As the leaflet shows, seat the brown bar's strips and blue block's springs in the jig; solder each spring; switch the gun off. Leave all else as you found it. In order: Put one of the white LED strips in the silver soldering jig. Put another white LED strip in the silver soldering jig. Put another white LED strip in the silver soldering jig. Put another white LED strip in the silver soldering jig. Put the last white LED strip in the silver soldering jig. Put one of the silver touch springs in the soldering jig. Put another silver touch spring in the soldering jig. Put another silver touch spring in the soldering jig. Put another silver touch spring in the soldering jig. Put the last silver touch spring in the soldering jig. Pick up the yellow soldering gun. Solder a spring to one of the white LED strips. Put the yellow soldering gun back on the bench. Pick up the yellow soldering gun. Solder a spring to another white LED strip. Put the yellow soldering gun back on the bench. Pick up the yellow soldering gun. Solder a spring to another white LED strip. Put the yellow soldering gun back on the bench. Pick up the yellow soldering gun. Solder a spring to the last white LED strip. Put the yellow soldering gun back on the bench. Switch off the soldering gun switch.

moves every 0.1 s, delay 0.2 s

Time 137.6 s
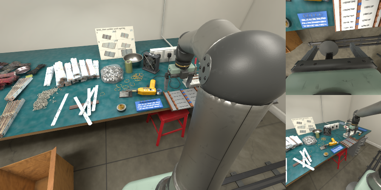C545 R545606371500600500598500520110e534524284

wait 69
B500506500
B500519500
B499534500
B499546500
B499553500
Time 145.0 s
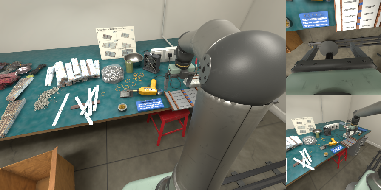C545 R545606370500600500598500520110e533524284

B498556500
B499553500
B500546500
B499534500
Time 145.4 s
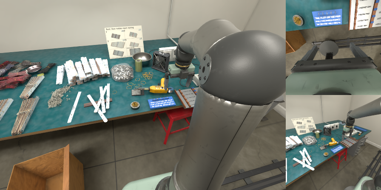C545 R545606371500600500598500520110e534524284

B499519500
hold
hold
hold
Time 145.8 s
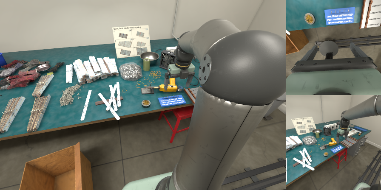C545 R545606371500600500598500520110e534524284

hold
hold
hold
R492502500
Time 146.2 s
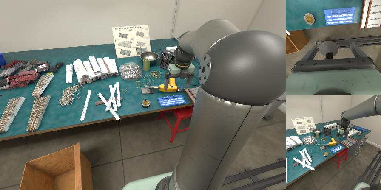C545 R545606370500600500598500520110e534524284

R482504500500500500492
R470506500
R460508500500501500485
R450511500
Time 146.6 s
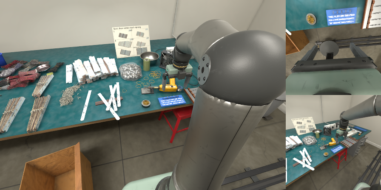C545 R541607371500600500598500520109e533524284

R445512500500501500493
R443512500
R443512500500501501492
R443513501
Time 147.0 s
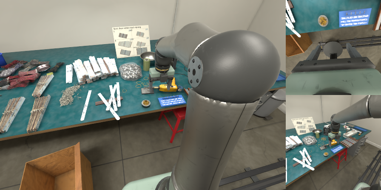C545 R520611371500600500598500518087e530524285

R442513501500501500493
R442512500
R443512500500501500492
R443512500
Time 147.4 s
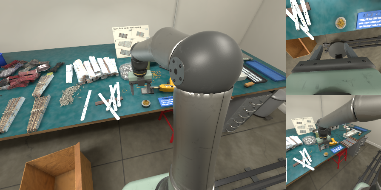C545 R495617371500600500599500517072e523526292

R443513500500501501492
R443513500
R443512501501501501493
R443512500
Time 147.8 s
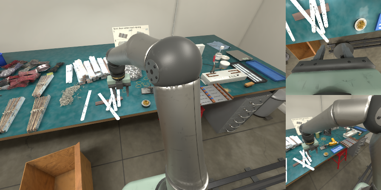C545 R472622371501600499599499516056e513531300

R443513500500501500492
R443513501
R443513500500500500493
R443513500500501501500
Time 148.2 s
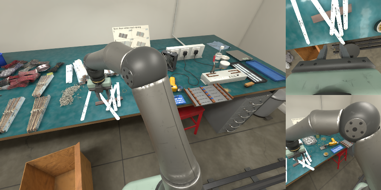C545 R446628371500600500599500514041e500540308

R445516500501501501495
R452526500
R462534500500501500500
R477535501
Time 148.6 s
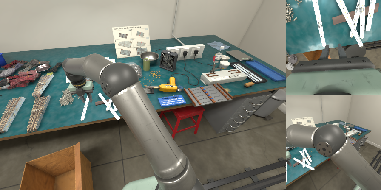C545 R418635371500600500599500513029e484553314

R490531501
R498523501
R500516500
R500507500
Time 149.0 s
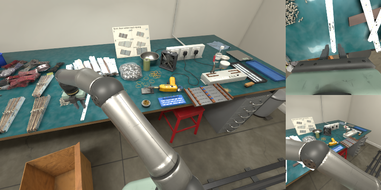C545 R406649371501600499599499512029e474566318

R500502500
hold
hold
hold
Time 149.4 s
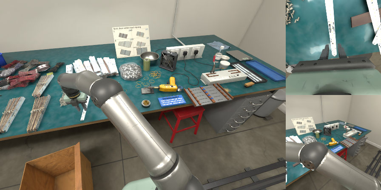C545 R406653371500600500599500512029e473567318

hold
hold
hold
R501500500
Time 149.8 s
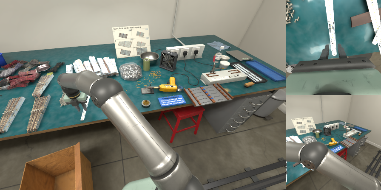C545 R406653371500600500599500512029e474567318

hold
hold
hold
hold
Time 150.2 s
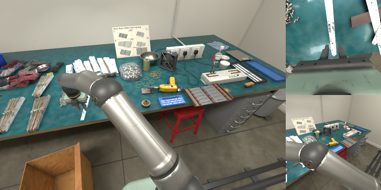C545 R406653371500600500599500512029e474567318

hold
hold
hold
R499505500
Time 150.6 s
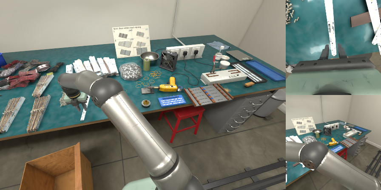C545 R406653371500600500599500512029e474567318

R499510500
R499514500
R499514500
R500511500
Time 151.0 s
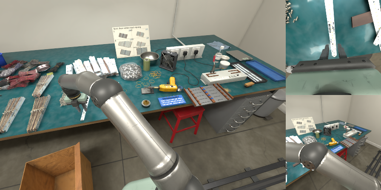C545 R406656371500600500599500512029e473568319

R500507500
R500504501
hold
R500502501500500501472
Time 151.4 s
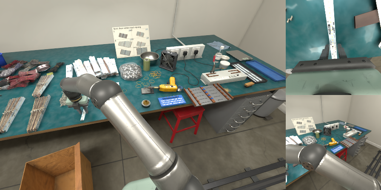C545 R406660371500600500599500512028e472570319

hold
hold
R500502500
hold
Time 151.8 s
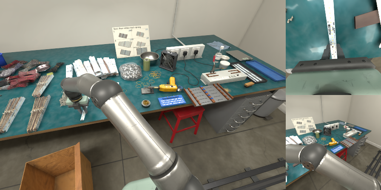C545 R406660371499600500599501512020e473569319

hold
R500501500497500499500
R500501500494500499500
R500500500492500499500
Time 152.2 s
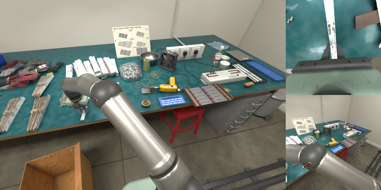C545 R406660371500600500599500512020e473569319

R500499500491500499500
R500495500493500499500
R500489500496500500500
R500483500498500500500
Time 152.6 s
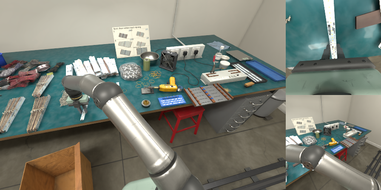C545 R406660371501599489599500512020e472575323

R500479500
R500480500
R500483500
R500491500
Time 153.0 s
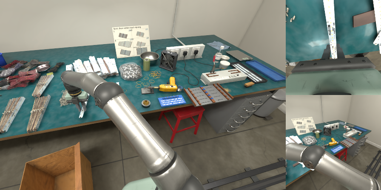C545 R406653371501599485599500512020e473575323

hold
hold
hold
hold
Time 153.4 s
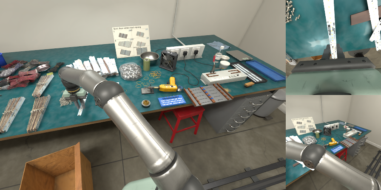C545 R406649371502599485599500512020e473573323

hold
R501492500
R504482501
R515473504500503500500
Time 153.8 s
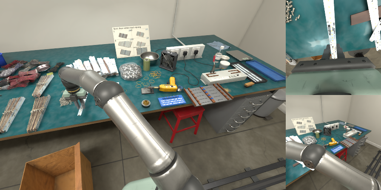C545 R406649371502599485599500512020e473573323

R528472508500506499500
R543480512501509499500
R553492514501512499500
R558498515501513500500
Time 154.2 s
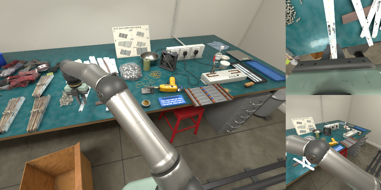C545 R413638373501599486600500507020e478566322

R558500516501513499500
R558500516500513499500
R558500516500513499500
R559499516501512499500
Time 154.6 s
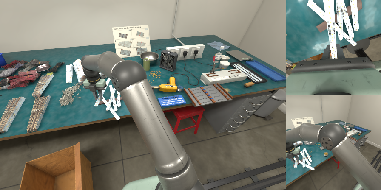C545 R437636380499599488599499488020e493552320

R559500516501512499500
R559500516501513499500
R558500516501513499500
R558499516501513500500
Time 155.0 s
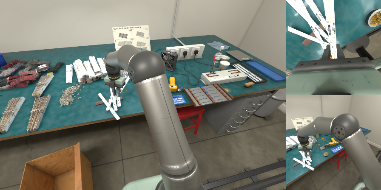C545 R464636387498599489595498469020e505545319

R558500516501513500500
R558500515501513499500
R558500516500513499500
R559500516500513500500
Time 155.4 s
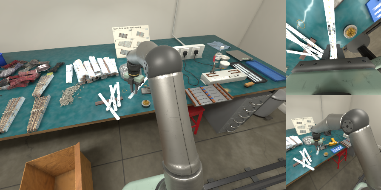C545 R490636394496599491587499450020e515542319

R558500516501512500500
R558500516501512500500
R558500516501513500500
R559500516500513500500
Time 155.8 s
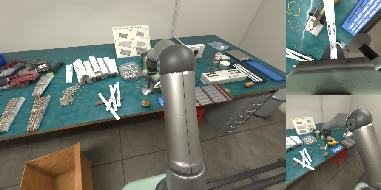C545 R513636400495600492576499435020e524543322

R558500515500513500500
R558501516501513500500
R558500516501513500500
R559500516500513500500
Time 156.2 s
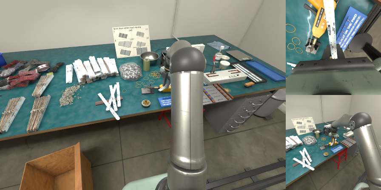C545 R543636408493600494560499420020e534547327

R558500516500513500500
R558501516500513500500
R558502516501512500500
R555510515501512500500
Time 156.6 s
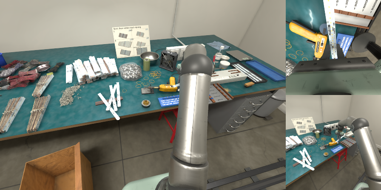C545 R569636415492600495542499409020e545556335

R549518513500511500500
R533526509500507500500
R516529504500503500500
R505523502
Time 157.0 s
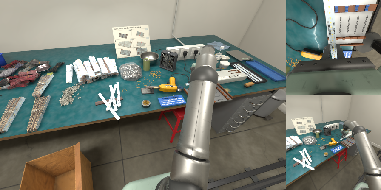C545 R594640422490599497525499403020e560573342

R501516501
R499508500
hold
hold
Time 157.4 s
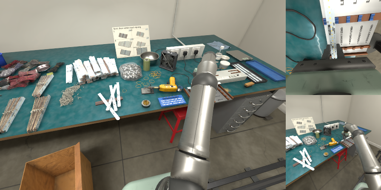C545 R598651423490599497522499403020e563580344

hold
hold
hold
hold
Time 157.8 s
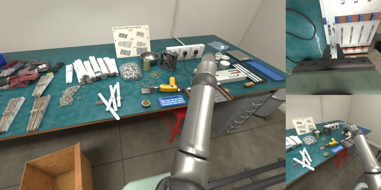C545 R598651423490599497523499403020e563580344

hold
hold
hold
hold
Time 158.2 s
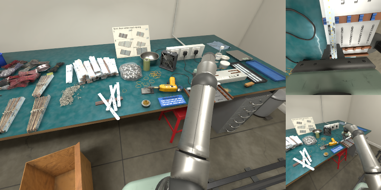C545 R598651423490599497523499403020e563580344

hold
hold
hold
R500504500500501501500
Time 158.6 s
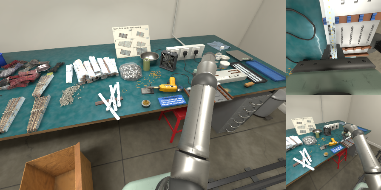C545 R598651423490599497523499403020e563580344

R500508500
R500509501
R500507500501500500500
R500505500
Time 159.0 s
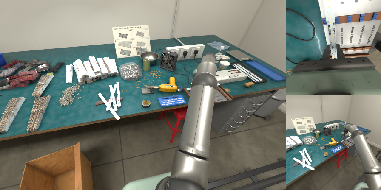C545 R598653423489599497522500402020e563581345

R500503500
R500503500
R500502500500500500510
R500500500500500500504
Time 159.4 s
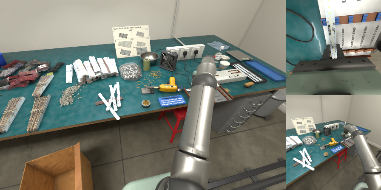C545 R598656423489599498522500402020e563581345

hold
hold
hold
hold
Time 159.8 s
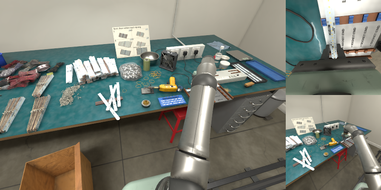C545 R598656423489599498522500402024e563581345

hold
hold
hold
R501494501
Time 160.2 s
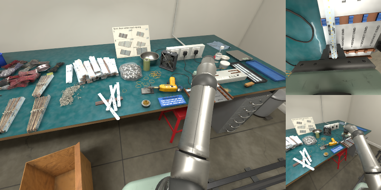C545 R598656423489599498522500402024e563581345

R501487501
R500477500
R496470499500499500500
R483466498500494499500
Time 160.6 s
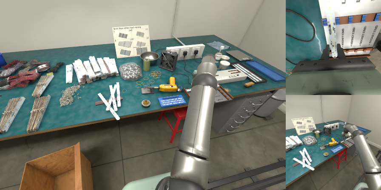C545 R598653423489599498522501402024e563581344

R468466497501490499500
R453477495501486500500
R445492494501483499500
R441500494501482499500
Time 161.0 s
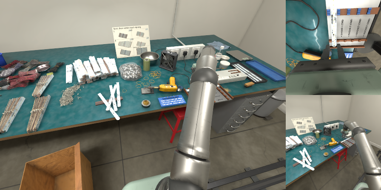C545 R590639422490600498530501405024e558571341

R441499493501481499500
R442500494501481499500
R440500494501482499500
R441500494500482500500e479488491
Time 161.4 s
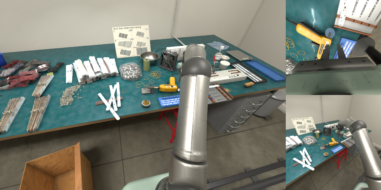C545 R565637419492600498555502416024e544558336

R441500494500482500503e481491493
R442500494501482499500
R440500493501481499500
R441499494500481499500
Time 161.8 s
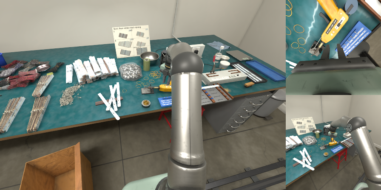C545 R538637417494600497576502435024e534552332

R441500494500482500500
R441500494500482500500
R441500494500482499500
R441501494500482499500
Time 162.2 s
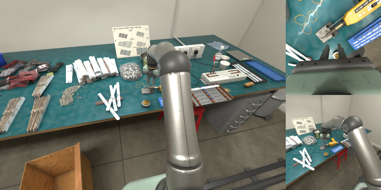C545 R512637414496600497592502460027e524551330

R441500494500481500500
R442500494500481500500
R442502494500482500500
R446511494500484500500
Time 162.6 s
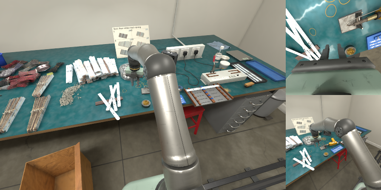C545 R485637411499600496599501488027e513554331

R451520495500485500500
R469526497500490500500
R485528499500496500500
R496523500
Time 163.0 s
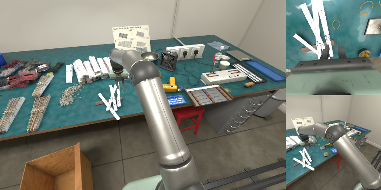C545 R461641409501600495599500514027e501562333

R499516499
R500507500
hold
hold
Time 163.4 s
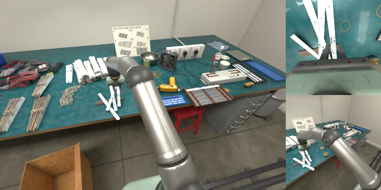C545 R457651408501600495598500518027e499566335

R500500500500499500500
hold
hold
hold
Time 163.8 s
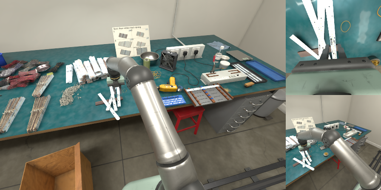C545 R457652408501600495598500518027e498567336

hold
hold
hold
hold
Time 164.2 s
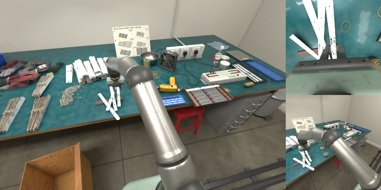C545 R457652408501600495598500518027e498567336

R500505500
R500510500
R500513500
R500514500
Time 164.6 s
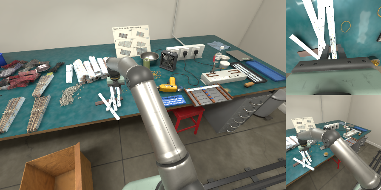C545 R457653409501600495598500518027e498567336

R500512500
R500507500
R500503499
hold
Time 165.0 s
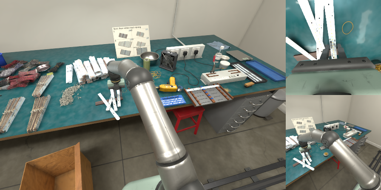C545 R457659409501600495598500518027e498569337

hold
R500500500501500500473
hold
hold
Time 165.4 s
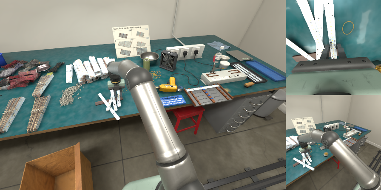C545 R457659408501600495598500518027e498569337

hold
hold
hold
R500495500
